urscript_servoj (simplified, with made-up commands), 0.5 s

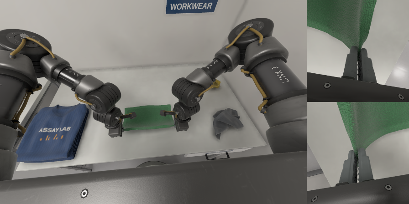R joints 96 14 -123 134 -65 -22 -66, 358 -152 878, 10 1 -100, 100 1 10, 5. L joints 95 13 -121 134 -67 -22 117, 356 144 879, 10 0 -100, -100 -1 -10, 4. Torso joints 766. Base. Head -5 55. Camera 122 -6 1451, 57 -5 -82, -9 -100 0
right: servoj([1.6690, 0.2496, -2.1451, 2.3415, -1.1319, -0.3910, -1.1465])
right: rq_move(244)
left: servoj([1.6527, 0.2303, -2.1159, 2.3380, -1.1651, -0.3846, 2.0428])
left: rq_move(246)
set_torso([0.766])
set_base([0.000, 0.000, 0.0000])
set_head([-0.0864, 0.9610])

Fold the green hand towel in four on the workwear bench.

right: servoj([1.6564, 0.2375, -2.1584, 2.3476, -1.1220, -0.4003, -1.1334])
right: rq_move(245)
left: servoj([1.6357, 0.2225, -2.1219, 2.3426, -1.1632, -0.3891, 2.0537])
left: rq_move(255)
set_base([0.000, 0.000, -0.0001])
set_head([-0.0836, 0.9601])
